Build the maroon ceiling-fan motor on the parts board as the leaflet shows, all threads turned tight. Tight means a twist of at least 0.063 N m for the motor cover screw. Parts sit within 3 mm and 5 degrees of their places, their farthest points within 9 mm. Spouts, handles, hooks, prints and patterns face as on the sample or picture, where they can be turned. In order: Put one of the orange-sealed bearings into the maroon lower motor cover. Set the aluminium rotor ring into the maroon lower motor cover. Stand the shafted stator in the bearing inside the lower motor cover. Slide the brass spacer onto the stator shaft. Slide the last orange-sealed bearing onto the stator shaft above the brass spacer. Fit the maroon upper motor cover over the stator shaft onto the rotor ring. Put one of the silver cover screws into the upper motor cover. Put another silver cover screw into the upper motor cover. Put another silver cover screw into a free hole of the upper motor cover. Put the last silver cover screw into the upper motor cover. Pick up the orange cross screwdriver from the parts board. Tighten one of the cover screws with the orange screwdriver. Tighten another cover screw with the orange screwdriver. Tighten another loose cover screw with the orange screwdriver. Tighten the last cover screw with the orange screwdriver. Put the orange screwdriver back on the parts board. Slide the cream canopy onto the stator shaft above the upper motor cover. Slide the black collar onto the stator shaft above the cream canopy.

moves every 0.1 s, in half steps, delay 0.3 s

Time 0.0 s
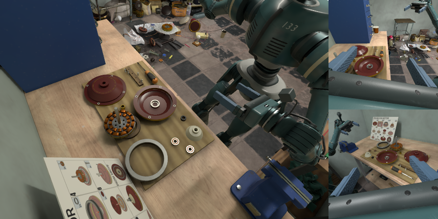C555 R522586473481526405402492518110e585625530 L555595338441514580580524555110e639640308

hold
B502498502
B507492508
B514484517
B520478524
B524473528
B527470531
B528470533
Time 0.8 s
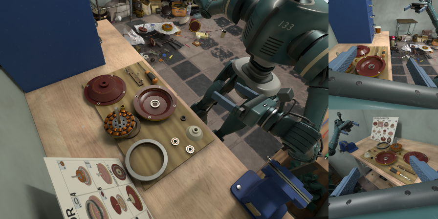C555 R515586472484526405401492514110e578625531 L552595338438514578578524558110e638640310

B526472531
B522475527
B518480521
B512487514
hold
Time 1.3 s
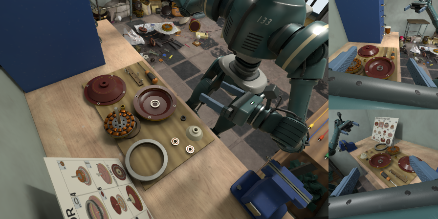C555 R489586465496526404400493502110e545625531 L542595337430514570571524566110e631640320

hold
hold
hold
hold
hold
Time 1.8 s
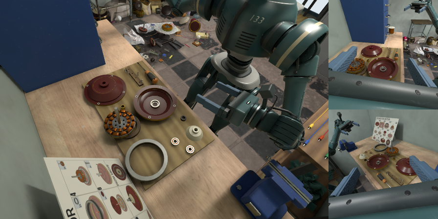C555 R482586463499526404400492499110e532625530 L539595336427514567568524569110e628640323

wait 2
R498502498500500498500
R497504494500500496500
R495508487503498494500e489504493
R496512482503498492500e483506488
R492512475503498490500e483506486
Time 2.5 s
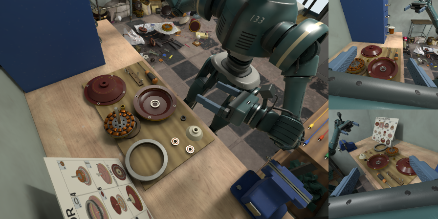C555 R482586462499526404400493499110e533625530 L539595336427514567568524569110e628640323

R493514471505498488500e479504486
R491518465508498485500e475504484
R492522459508498483500e472504481
R492522455510498483500e470502479
R493524451512498483500e466500477
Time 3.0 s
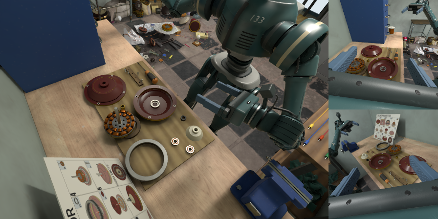C555 R480589457503529404400501497110e528626527 L539595336427514567568524569110e628640323

R495524447514498483500e464498474
R495526445516498481500e463496472
R497526443520500482500e461492472
R499526444522502484500e459490470
R499526444521502486500e459486470
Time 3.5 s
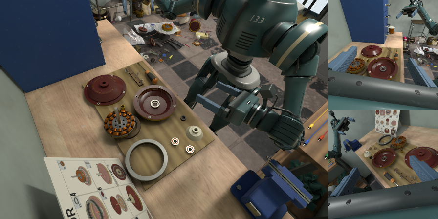C555 R478596443511538408402519496110e519627521 L539595336427514567568524569110e628640323

R499528444523504486500e461482472
R499528446527506489500e461478472
R501528450527508491500e461476470
R498528456527510493500e464474474
R496530461529512495500e466468477
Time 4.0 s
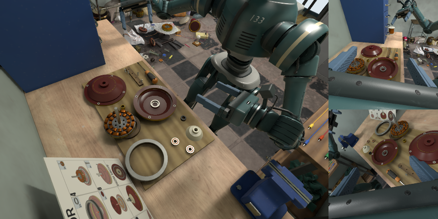C555 R478604427517554418406534502110e508623513 L539595336427514567568524569110e628640323

R495528467528514499500e468464477
R493528473528516501500e472466481
R490526479528518503500e474464481
R485524485526520505500e477464484
R483522488523520506500e479464486
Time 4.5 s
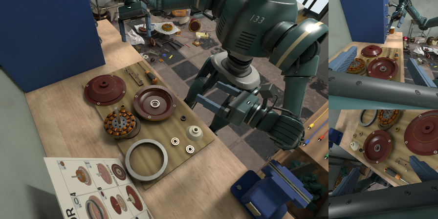C555 R477612415514574434410537522110e498615506 L539595336427514567568524569110e628640323

R480522494522520506500e483464490
R480518498519520508500e485464490
R478516502519520510500e487466491
R477512506517520510500e490472495
R479510508513520509500e492472495
